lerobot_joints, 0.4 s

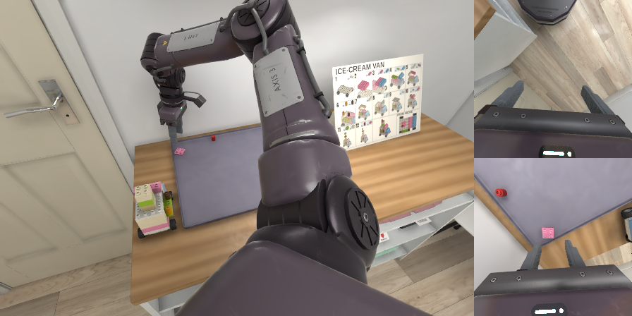R joints -46 130 20 72 -59 36 87, 541 -508 98, 9 4 -100, -33 94 1, 44. L joints 121 21 -115 93 -76 28 159, 504 89 140, 0 0 -100, 0 100 0, 110. Torso joints 629. Base. Head -63 43. Camera 94 -76 545, 33 -65 -69, -89 -45 0
{"right_j1.pos": -46.4, "right_j2.pos": 130.1, "right_j3.pos": 20.3, "right_j4.pos": 71.7, "right_j5.pos": -59.1, "right_j6.pos": 36.0, "right_j7.pos": 87.3, "right_grip.pos": 40, "left_j1.pos": 120.9, "left_j2.pos": 21.5, "left_j3.pos": -114.8, "left_j4.pos": 93.1, "left_j5.pos": -75.9, "left_j6.pos": 27.7, "left_j7.pos": 158.8, "left_grip.pos": 100, "t1.pos": 628.6, "forward.pos": 0.0, "left.pos": 0.0, "turn_left.pos": 0.0, "pan.pos": -62.9, "tilt.pos": 43.1}

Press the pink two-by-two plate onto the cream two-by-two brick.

{"right_j1.pos": -52.5, "right_j2.pos": 128.1, "right_j3.pos": 22.4, "right_j4.pos": 69.8, "right_j5.pos": -54.1, "right_j6.pos": 32.8, "right_j7.pos": 92.2, "right_grip.pos": 40, "left_j1.pos": 120.9, "left_j2.pos": 21.5, "left_j3.pos": -114.8, "left_j4.pos": 93.1, "left_j5.pos": -75.9, "left_j6.pos": 27.7, "left_j7.pos": 158.8, "left_grip.pos": 100, "t1.pos": 628.6, "forward.pos": -0.1, "left.pos": 0.0, "turn_left.pos": 0.0, "pan.pos": -62.9, "tilt.pos": 43.1}
